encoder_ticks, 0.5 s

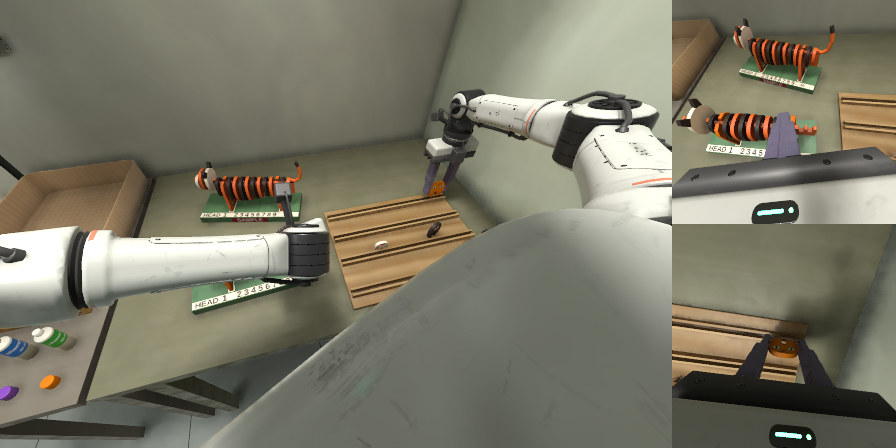R joints 67 71 -83 49 -85 74 -1, 413 -662 62, 0 0 -100, -39 -92 0, 50. L joints 92 -16 -115 89 -135 76 -69, 482 -157 140, 71 -11 -70, -15 -99 0, 0. Torso joints 372. Base. Head -38 49. Camera 130 -48 588, 52 -40 -76, -61 -79 0
2808,2861,1102,2604,1077,2891,2042,50,3090,1870,744,3056,512,2915,1266,0,372,0,0,2048,1617,2609

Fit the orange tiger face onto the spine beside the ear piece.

2877,2902,1125,2845,1007,2977,2181,41,3085,1871,742,3051,517,2910,1261,0,372,0,0,2048,1617,2609
